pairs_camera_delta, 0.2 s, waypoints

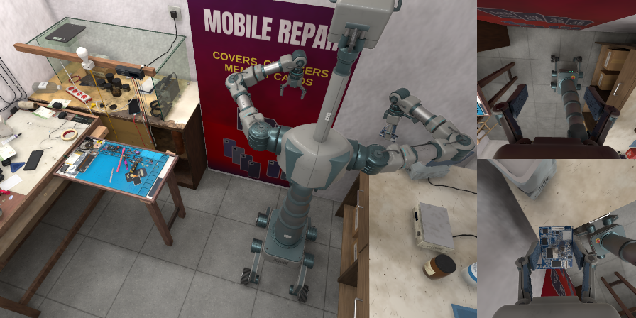R 782 -129 1432, 17 73 66, -64 59 -49, 59. L 281 -331 1472, -1 62 78, 96 22 -16, 96. Base. Camera 2044, 1 -63 -78

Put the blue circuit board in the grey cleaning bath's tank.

R: position x=+49 y=+17 z=-6 rotation rx=-0.2 ry=+6.2 rz=+6.6 grip=-4 | L: position x=+0 y=+0 z=+0 | base forward=+0 left=+0 turn_left=+0.0
